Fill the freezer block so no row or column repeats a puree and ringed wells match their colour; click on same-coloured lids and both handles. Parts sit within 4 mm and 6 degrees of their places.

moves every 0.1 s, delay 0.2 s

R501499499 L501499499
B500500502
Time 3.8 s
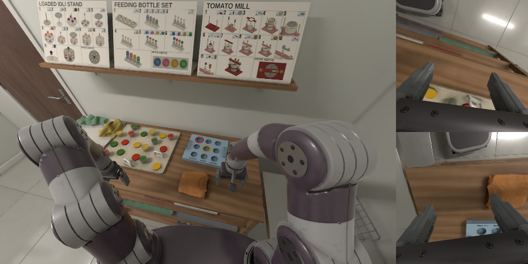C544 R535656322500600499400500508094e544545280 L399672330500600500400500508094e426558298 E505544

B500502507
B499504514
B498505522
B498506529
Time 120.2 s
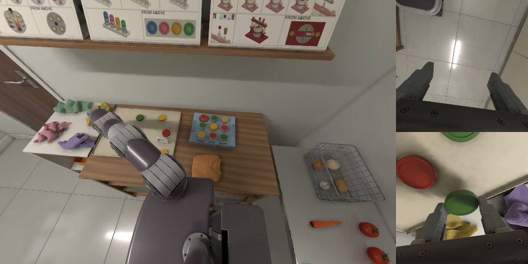C557 R348697378466592518453500412056e415607328 L399669128501600500494500400094e431555154 E414557

R554478503499505498500
R556486503498505497500
R558491503498505497500
R559495503499505498500
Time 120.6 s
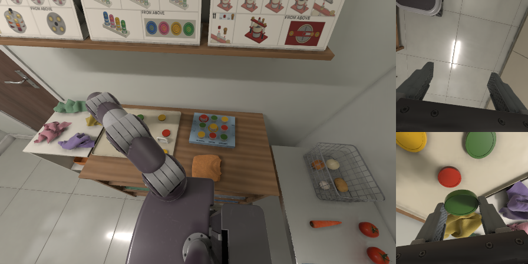C557 R368685379468593519448500415056e426587329 L399669128501600500494500400094e431555155 E414557

R560497503499505498500
R560499503499506498500
R559500503499506498500
R559500503499505498500
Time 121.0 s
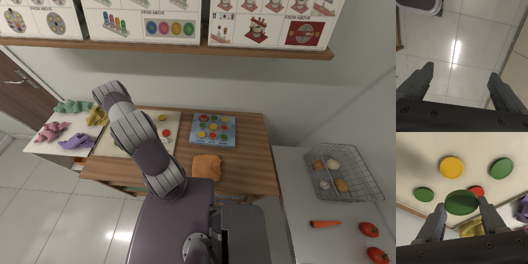C557 R392684380472594520442500419056e438579330 L399669128501600500494500400094e431555154 E414557

R559500503498505498500
R560500503498506498500
R560500503499506498500
R560500503499505498500
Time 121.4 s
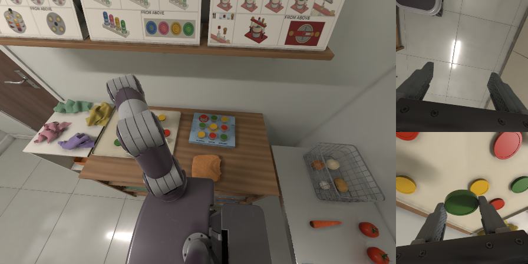C557 R416684382475595520436499424056e451575330 L399669128501600500494500400094e431555154 E414557

R560500503499505498500
R559500503499506498500
R559500503499506497500
R559500503499505497500
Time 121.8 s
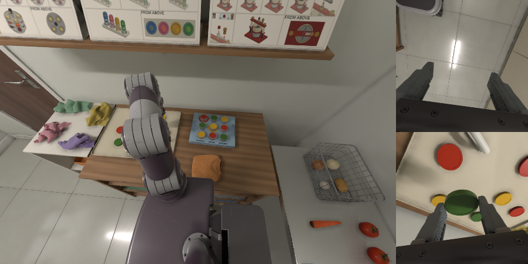C557 R438684383477595521431499428056e461574330 L399669128501600500494500400094e430555154 E414557

R560500503499505498500
R560500502499506498500
R559500502498506498500
R559500503498505498500
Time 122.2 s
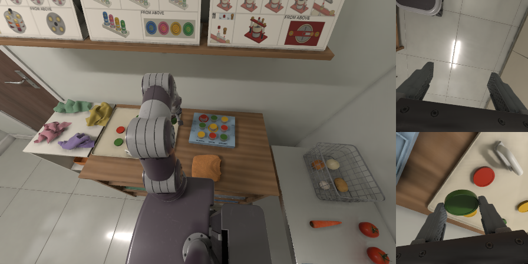C557 R462684385481596521425500434056e473573330 L399669128500600500494500400094e430555154 E414557

R559500503499505498500
R558500502499506498500
R552499502499505498500
R545499502499504499500
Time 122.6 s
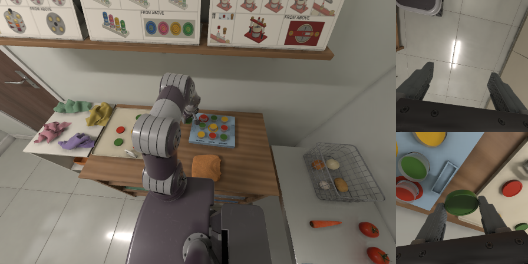C557 R486684386484596521420499440056e485575331 L399669128500600500494500400094e430555154 E414557

R534500501499503499500
R522500500
R511499500500501499500
R503499500500501499500
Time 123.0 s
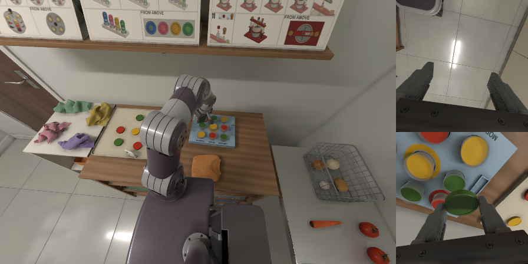C557 R506684387486597520417499445056e496578332 L398669128500600500494500400094e430555154 E414557

hold
hold
hold
hold
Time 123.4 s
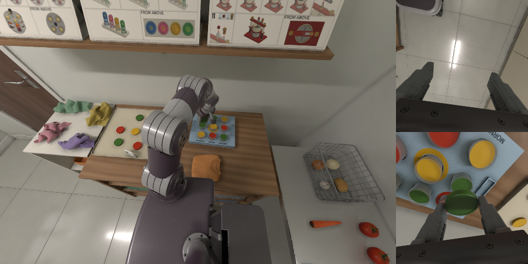C557 R508684387487597520416500445056e496578332 L399669128500600500494500400094e430555154 E414557

hold
R499500499
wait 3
R497513503
R494527506
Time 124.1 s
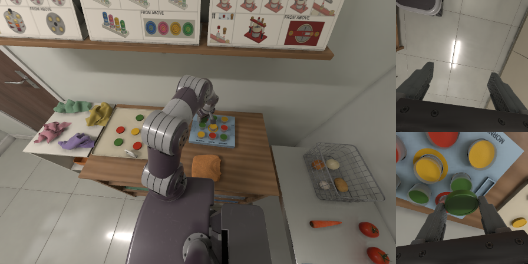C557 R507684387487597520416500445056e496578332 L399669128500600500494500400094e430555154 E414557

R495528504
R498519502
R499511499
R500506498
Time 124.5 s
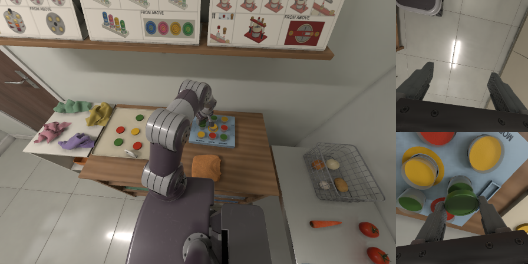C557 R506694388487597520416500445056e496585335 L399669128500600500494500400094e430555154 E414557

hold
R501501499
R501500497
R502500495501500501500
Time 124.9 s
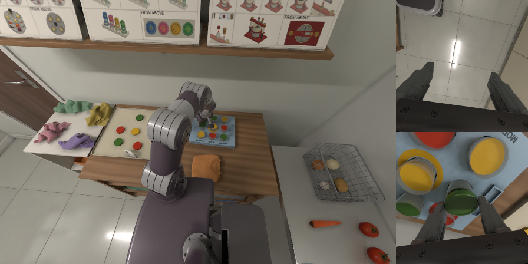C557 R506696388487597520416500445056e496587336 L399669128500600500494500400094e430555155 E414557

R502502496506500504500
R501503498511500507500
R501502499510500506500
hold
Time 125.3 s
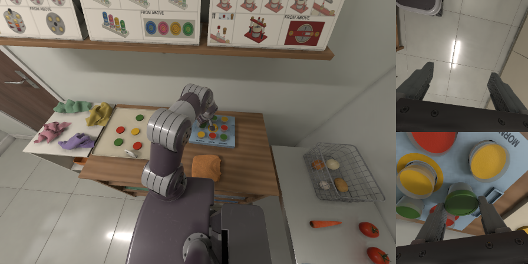C557 R507697387483595525416500445056e498587334 L399669128500600500494500400094e430555154 E414557

hold
hold
R499503500
R499507501
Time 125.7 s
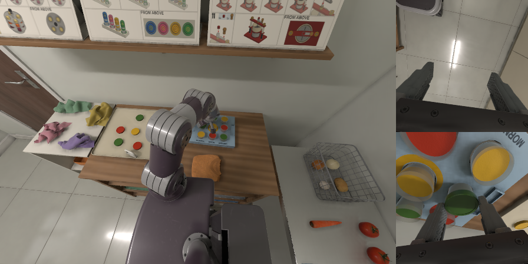C557 R507698387479593532416500446056e499590331 L399669128500600500494500400094e430555154 E414557

R499508501
R499510500
hold
hold
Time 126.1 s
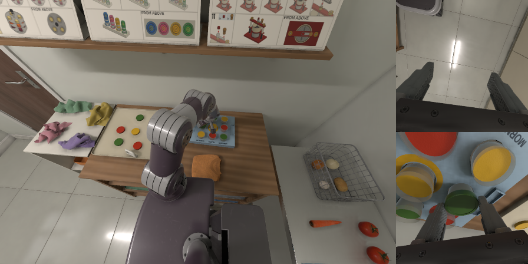C557 R507698388479592532416500445056e499591332 L399669128500600501494501400094e430555156 E414557

R499504500
R499500500
R499499500
R499499500
